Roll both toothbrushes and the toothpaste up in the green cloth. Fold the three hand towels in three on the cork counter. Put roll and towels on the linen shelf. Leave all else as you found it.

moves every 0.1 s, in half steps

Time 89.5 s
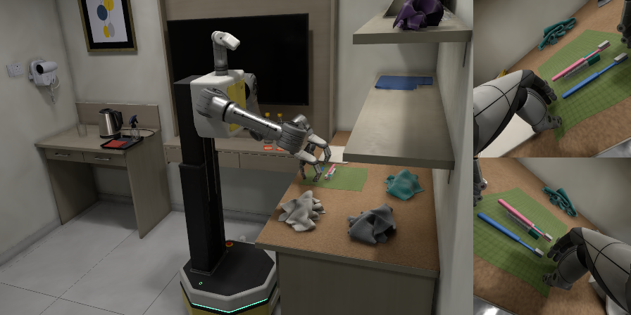C521 R576713717501600499592499461036t514525634i525577636m506577635r489577631e545635645 L596713768501600500408502538036t514475634i524423635m506423636r488422631e521689844

R492500501 L492500501
R492500501 L492500501
R492500501 L492500503
R492500501 L492500503
R492500501 L492500503
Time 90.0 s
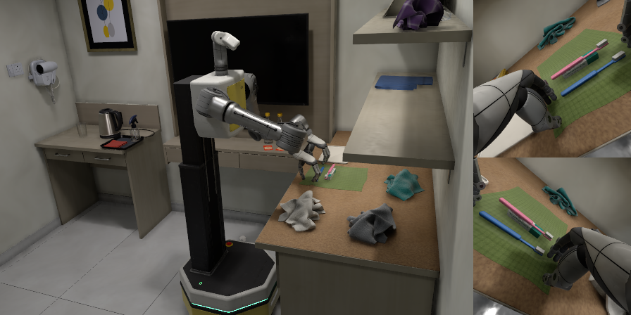C521 R575713718501600499592499461036t514525634i525577636m506577635r489577631e545636645 L595713769501600500408501538036t514475634i524423635m506423636r488422631e519689845

R492502501 L492500501
R492502501 L494500500
R494502500 L494500500
R496502500 L494502500
R496504500 L494504500
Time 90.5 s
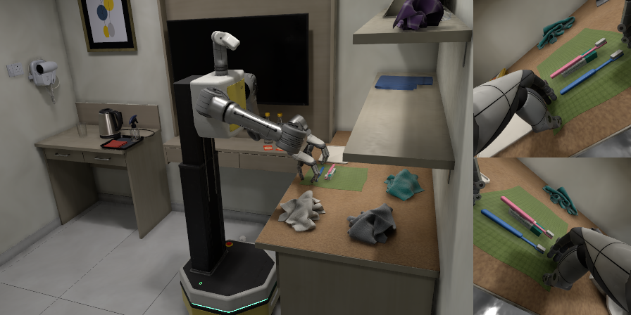C521 R573714718501600499592499461036t514525634i525577636m506577635r489577631e544637646 L594714769502600500408502538036t514475634i524423635m506423636r488422631e518689846

R494506500 L496508500
R494508500500498500500 L496508500
R496510500 L496508500
R498510500 L496508500500498502500
R498506500 L496506498
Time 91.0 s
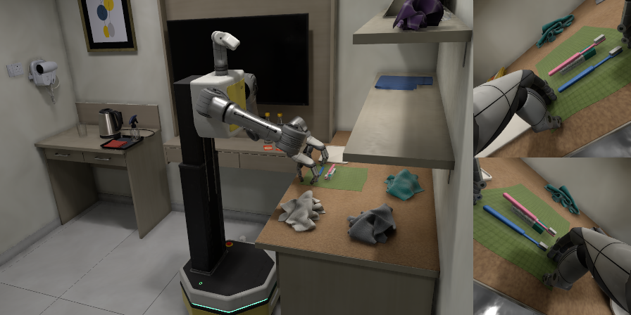C521 R573717718501600499593499462036t514525634i525577636m506577635r489577631e544638646 L593717769501600500408501538036t514475634i524423635m506423636r488422631e516690846

R498504498 L498504498
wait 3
R498502498 Li501500500
Ri500500499 L498502500
R498504498
hold
L498504500t500500501
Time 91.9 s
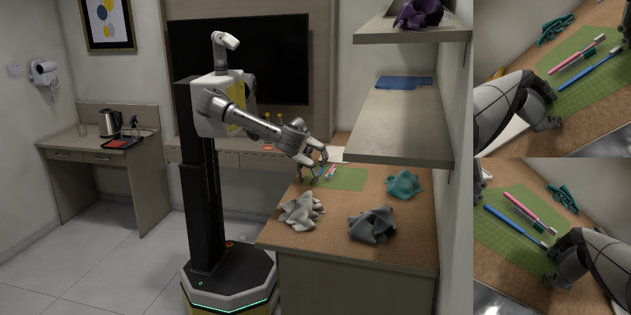C521 R573717719501600499593499462035t514525634i525576635m506577635r489577631e544638646 L593717769501600500407501538036t514475634i525423635m506424635r488422631e516690845

Ri500501500r500499500 Li500501500
Rt500505500i500499500m500499500r500495500 Lm501499500
Rt500508499i500497500m500498500
R498504498t500508499 L498502500
Rt500506499m500498500r500498500 Lt500501500i500499500m499500500
Rt500503500m500498500 L498504498
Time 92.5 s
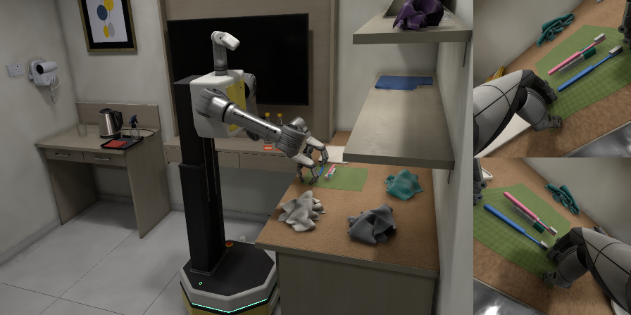C521 R573717719501600499593499462029t515529634i525574635m506576635r489571631e544638646 L593717769500600500407500538036t514475634i525423635m506423635r488422631e517690845

Rt500501500
Ri500501500r500499500 L498504500
Lt500501500
Rt500499500r500499500
hold
Lt500501500m501501500
hold
Rt500501500 Lt500499500i500502500m500502500r500502500
Rt500505499i500497500m500498500 Lt501496500i500505500m500505500r500505500
Rt500508499i499496500m500497500 Lr500505500
Rt500508498 Lt501495500i500506500m500505500r500505500
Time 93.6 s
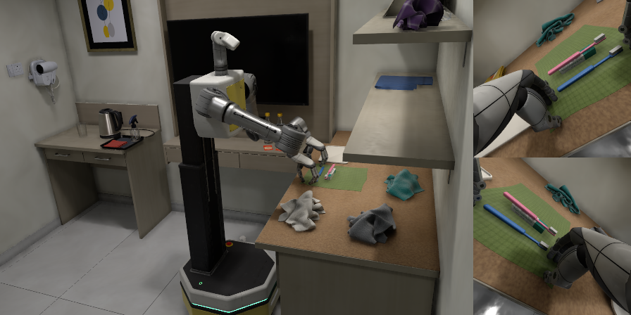C521 R573717718501600499593499462026t515531633i525572635m506575635r489570631e544638646 L593717769500600500407500538031t514475634i525427636m507427635r488427631e517690845

Rt500507499i500497500m500496500r500499500 Lt501495500i500506500m500505500r500505500
Rt500505499i500497499m500496499r500498500 Lt501495500i500506500m500505500r500505500
Rt499503499 Lt501494500i499507500m500506500r500505500
Rt499502500i500497500m500497500r500498500 Lt501494500i499507500m500506500r500505500
R496504498t499502500i500498500 L496506500t501494500i499503499m500506500r500506500
